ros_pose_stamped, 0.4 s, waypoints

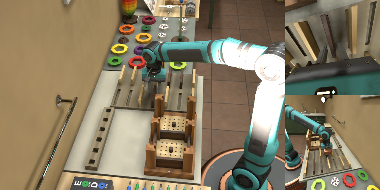R 381 -436 852, 0 0 -100, 91 -40 0, 34. Camera 723 760 1928, -17 -73 -66, -96 27 -5
pose: {position: {x: 0.3814, y: -0.4361, z: 0.8516}, orientation: {x: -0.838, y: -0.546, z: 0.000, w: 0.001}}
gripper: {position: 0.0337}

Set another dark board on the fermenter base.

pose: {position: {x: 0.3815, y: -0.4362, z: 0.8518}, orientation: {x: -0.838, y: -0.546, z: 0.001, w: -0.002}}
gripper: {position: 0.0000}
